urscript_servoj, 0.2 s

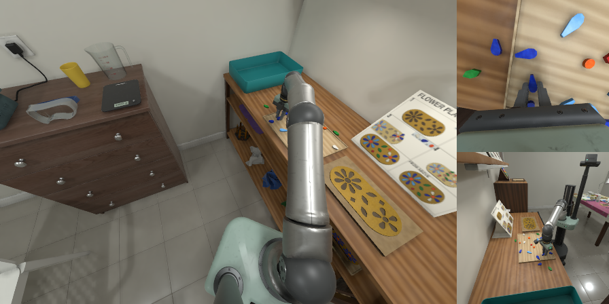R joints -17 64 -11 46 10 72 35, 732 155 25, 0 0 -100, -45 -89 0, 18. Torso joints 420. Base. Camera -1 177 640, 52 21 -82, 38 -93 0
servoj([-0.2950, 1.1085, -0.1955, 0.7954, 0.1815, 1.2502, 0.6129])
rq_move(214)
set_torso([0.420])
set_base([0.000, 0.000, 0.0000])

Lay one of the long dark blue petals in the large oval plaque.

servoj([-0.2950, 1.1014, -0.1960, 0.7923, 0.1806, 1.2603, 0.6136])
rq_move(222)
set_base([0.000, 0.000, -0.0003])
